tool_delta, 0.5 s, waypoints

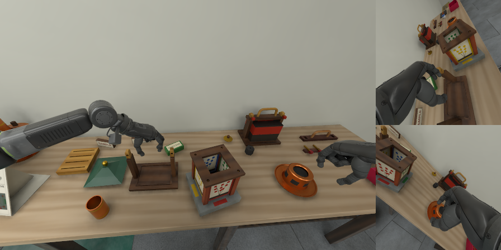R 411 356 244, 1 100 -1, -23 1 97, 25, tips 15 19 124, 15 75 125, 6 43 74, -10 40 66, -21 39 59. L -148 421 388, 1 100 1, -90 1 -44, 50, tips 15 -14 124, 24 -79 125, 6 -79 125, -10 -40 66, -21 -39 60. Base. Camera 659, 0 61 80, 100 0 0

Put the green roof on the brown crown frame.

R501500499t500500500i500500500m500500500r500500500l500501499 L370655502499500486501t500501500i500500500m500501500r500500500l500500499 B500500500
